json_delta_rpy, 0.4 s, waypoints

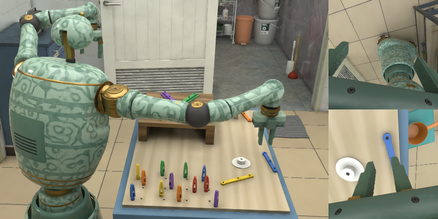R 391 -727 90, 1 1 -100, 58 -81 0, 28. L 528 258 217, -10 0 -99, 0 -100 0, 110. Base. Camera -907 -1097 864, 76 48 -44, 54 -84 1

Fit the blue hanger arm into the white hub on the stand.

{"right": {"position": {"x": -6.8, "y": -25.8, "z": -36.4}, "rotation": {"roll": -0.4, "pitch": -0.3, "yaw": 2.4}}, "left": {"position": {"x": 0.3, "y": 0.3, "z": -0.3}}, "base": {"forward": 0.1, "left": 0.0, "turn_left": 0.0}}
